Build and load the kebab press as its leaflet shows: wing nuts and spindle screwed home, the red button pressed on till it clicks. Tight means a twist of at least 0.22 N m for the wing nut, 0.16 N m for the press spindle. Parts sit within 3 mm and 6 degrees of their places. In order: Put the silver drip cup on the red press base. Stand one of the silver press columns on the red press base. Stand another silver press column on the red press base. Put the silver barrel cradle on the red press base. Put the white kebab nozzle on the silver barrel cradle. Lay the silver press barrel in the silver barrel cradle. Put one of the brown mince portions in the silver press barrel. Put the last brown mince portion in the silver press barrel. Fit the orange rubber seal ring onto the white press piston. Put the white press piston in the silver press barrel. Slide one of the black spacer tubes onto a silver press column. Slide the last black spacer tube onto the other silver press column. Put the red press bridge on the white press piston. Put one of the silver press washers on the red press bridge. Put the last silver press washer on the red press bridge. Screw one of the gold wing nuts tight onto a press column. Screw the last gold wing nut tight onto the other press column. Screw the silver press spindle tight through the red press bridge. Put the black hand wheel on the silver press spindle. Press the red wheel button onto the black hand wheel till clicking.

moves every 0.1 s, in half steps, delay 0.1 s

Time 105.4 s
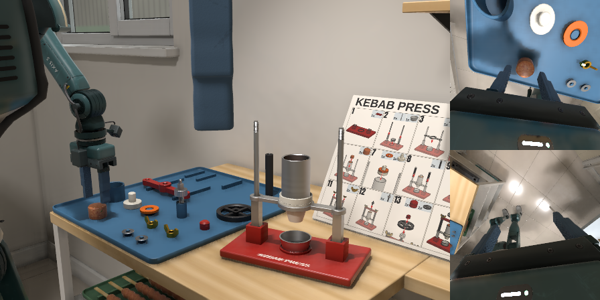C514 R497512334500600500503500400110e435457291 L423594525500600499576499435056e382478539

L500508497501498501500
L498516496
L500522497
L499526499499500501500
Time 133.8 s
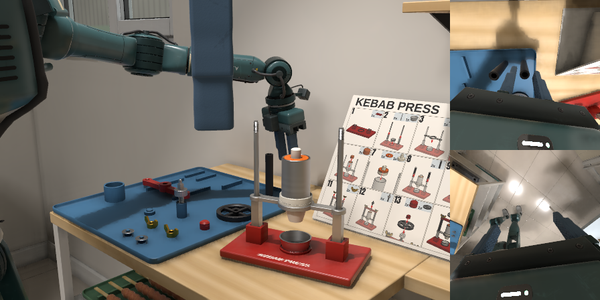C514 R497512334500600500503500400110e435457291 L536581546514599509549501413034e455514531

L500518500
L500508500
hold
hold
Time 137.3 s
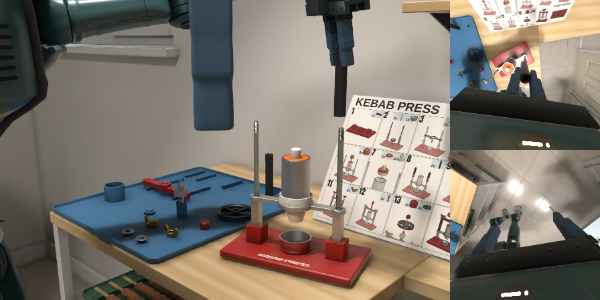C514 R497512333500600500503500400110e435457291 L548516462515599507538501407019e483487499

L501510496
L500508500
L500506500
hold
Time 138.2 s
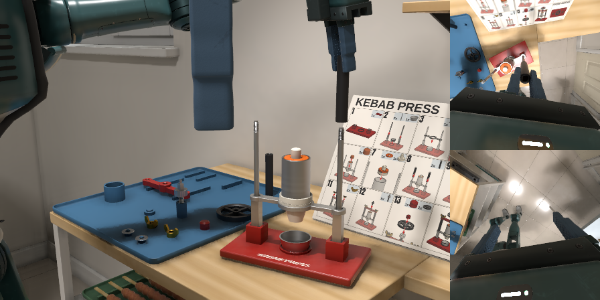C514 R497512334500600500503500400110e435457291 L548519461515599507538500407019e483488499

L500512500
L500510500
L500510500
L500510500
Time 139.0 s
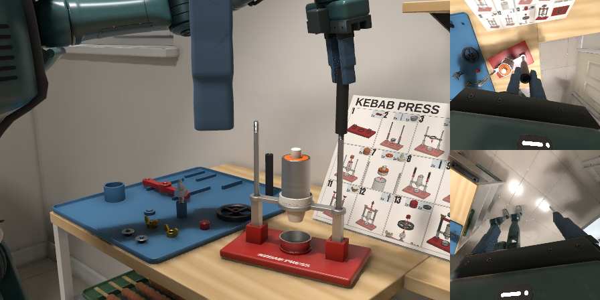C514 R497512334500600500503500400110e435457291 L548523461515599507538501407019e483491500

hold
L500514500
L500532500
L501550501
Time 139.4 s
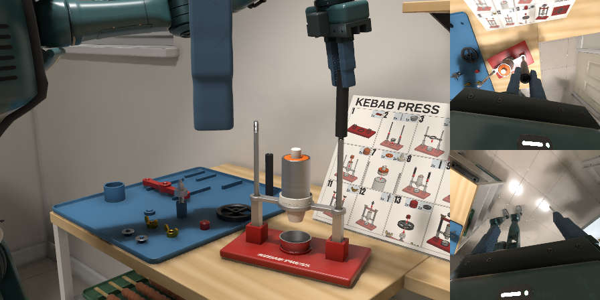C514 R497512333500600500503500400110e435457291 L548527461515599507538501407019e482493500

L500562500
L500566500
L500566500
L500566500
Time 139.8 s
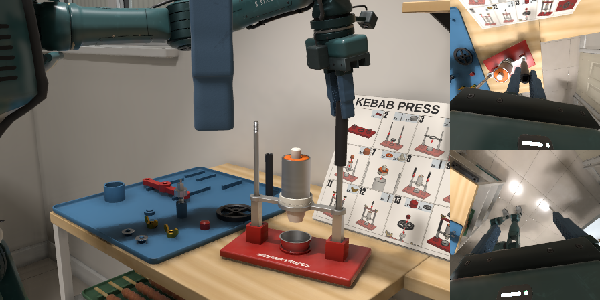C514 R497512334500600500503500400110e435457291 L548539461515599507538501407019e482498502

L500566500
L500562500
L500556500
L500538500
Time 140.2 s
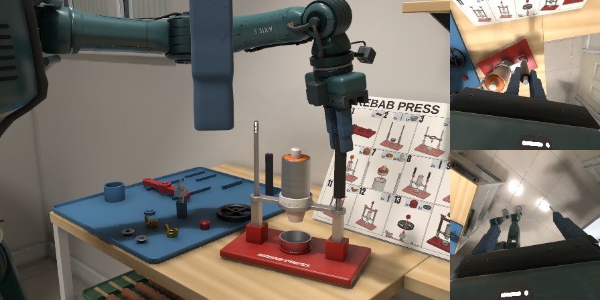C514 R497512334500600500503500400110e435457291 L548553461515599507538501407019e481505503

L500522500
hold
L500504500
hold
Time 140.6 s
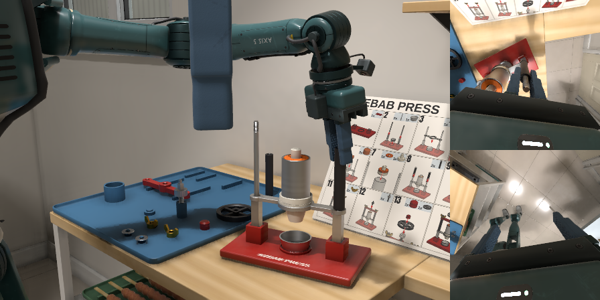C514 R497512333500600500503500400110e435457291 L548557461515599507538501407019e481507503

L500504500
L500500500
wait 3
L500500500500500500515
L500500500500500500511
hold
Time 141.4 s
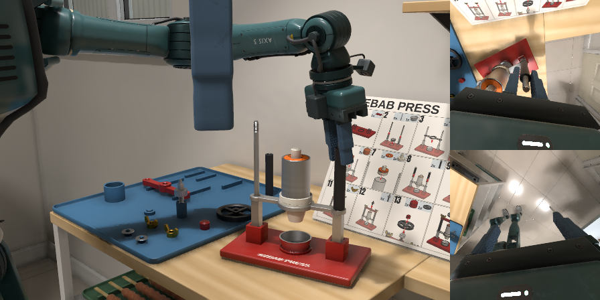C514 R497512334500600500503500400110e435457291 L548557461515599507538501407027e481507503

hold
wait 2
L500488500
L500472500
L500446500
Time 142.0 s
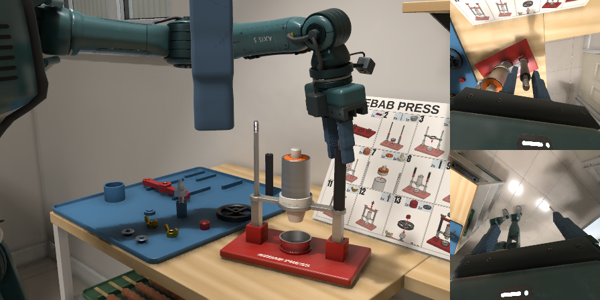C514 R497512334500600500503500400110e435457291 L548555461515599507538501407030e481507503

L499430501
L499428501
L497444509
L494470524
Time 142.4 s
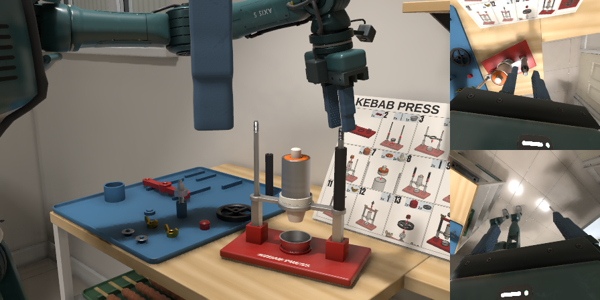C514 R497512333500600500503500400110e435457291 L548541462515599507538500407030e481500503

L489496544500498500504
L485518571500496500500
L480532591
L476538604500496500500
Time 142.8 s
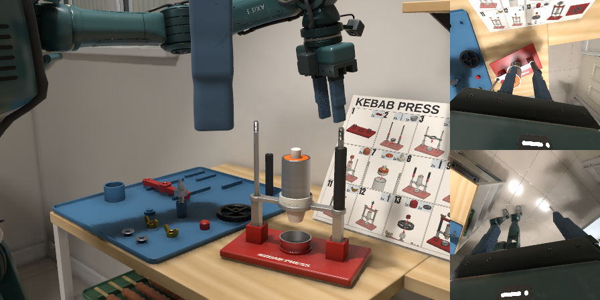C514 R497512333500600500503500400110e435457291 L545542474515599507539501408034e478500510

L475538608500496500500
L473538610500496500500
L475540611500496500500
L475540611500494500500
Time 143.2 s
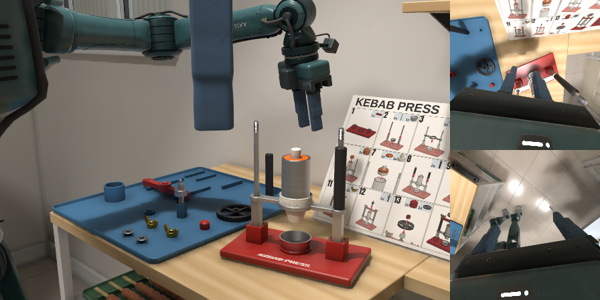C514 R497512333500600500503500400110e435457291 L539551500515599507542500409034e463504527

L473540610
L473540610501496501500
L473538610500496500500
L473538610500496500500
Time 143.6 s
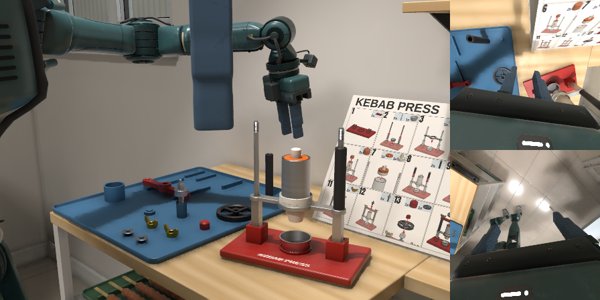C514 R497512334500600500503500400110e435457291 L534559522514599508545501411034e455506533

L475540608500494500500
L476538604
L477534597501496499500
L481530578
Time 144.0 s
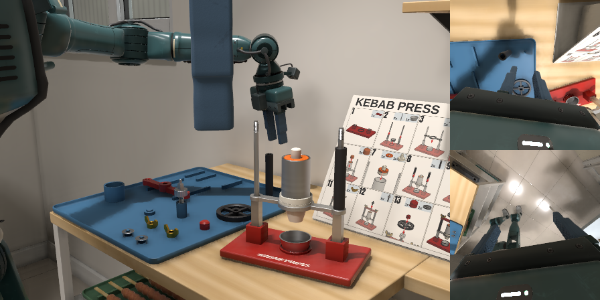C514 R497512334500600500503500400110e435457291 L528568547514599508548500412034e445508538

L485524560500498500500
L493522537500498500500
L496520519
L499518507
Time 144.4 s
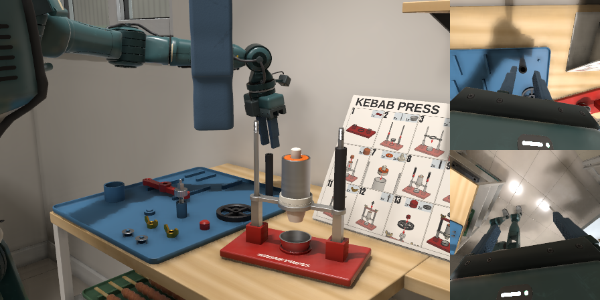C514 R497512334500600500503500400110e435457291 L526572557515599508549500413034e445509539

L500512503
L500508500
hold
L500502500
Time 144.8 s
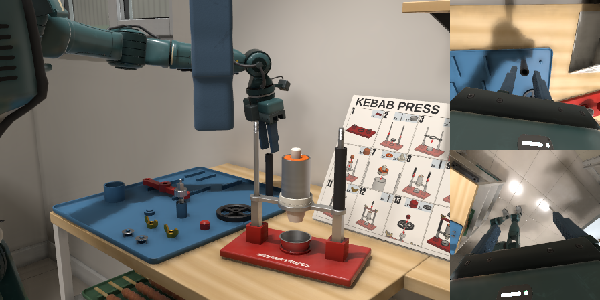C514 R497512334500600500503500400110e435457291 L525575557515599509549500413034e445510538

L500502500
hold
hold
hold
L500510500
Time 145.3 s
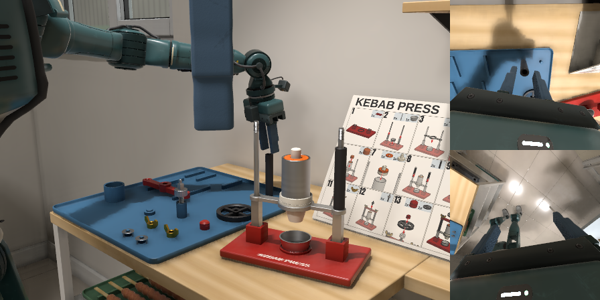C514 R497512334500600500503500400110e435457291 L525575557515599509549500413034e445510538

L500520500
L500530500
L500534500501500501500
L500528500
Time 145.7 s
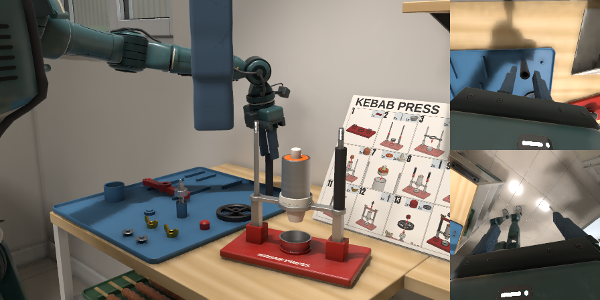C514 R497512334500600500503500400110e435457291 L525580557514599509549501413034e445511538

L500518500
hold
hold
L500500500500500500476
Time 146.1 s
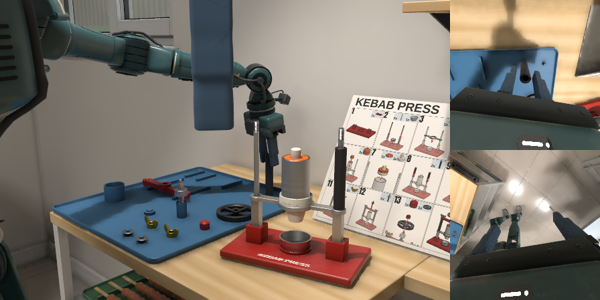C514 R497512334500600500503500400110e435457291 L525583557514599509549501413034e446513537

hold
hold
hold
hold
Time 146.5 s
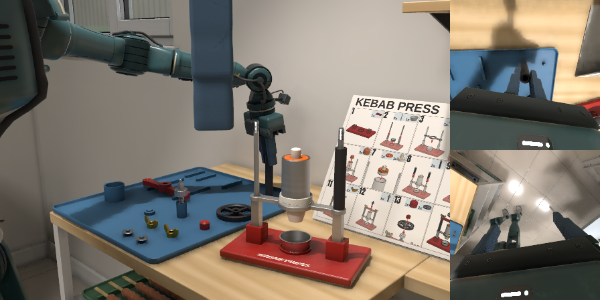C514 R497512334500600500503500400110e435457291 L525583557514599509549501413019e446513537

hold
L500484500
L500466497
L498446490
L496434475500502500500
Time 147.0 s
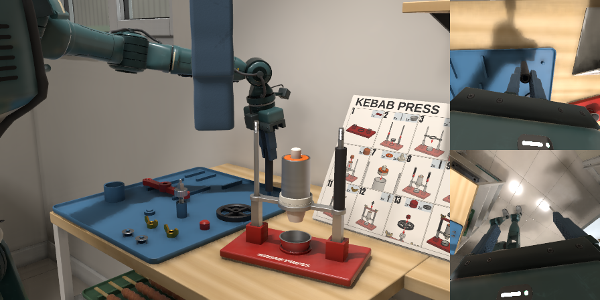C514 R497512334500600500503500400110e435457291 L525577556514599509549501413019e445510538

L493430449500506500500e481468515
L489430424499510501500
L485428408499512501500
L484424403499514501500
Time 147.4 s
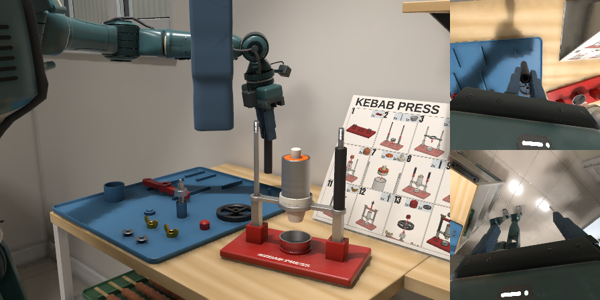C514 R497512334500600500503500400110e435457291 L523563544514599508545501410019e441506540

L484422400499514501500
L484422400499512501500
L484424400500512500500
L486424399500514500500
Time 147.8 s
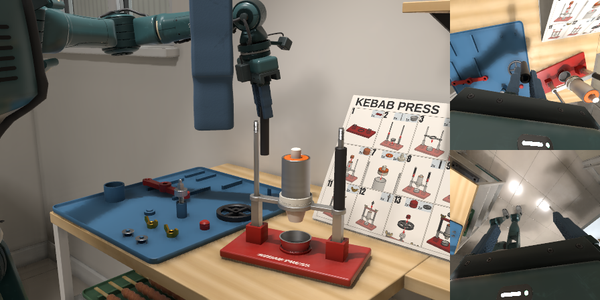C514 R497512334500600500503500400110e435457291 L520546522515599507536501407019e441502541

L484422397499514501500
L486422399499512501500
L487424400497512500500
L486428404499512501500e546470472
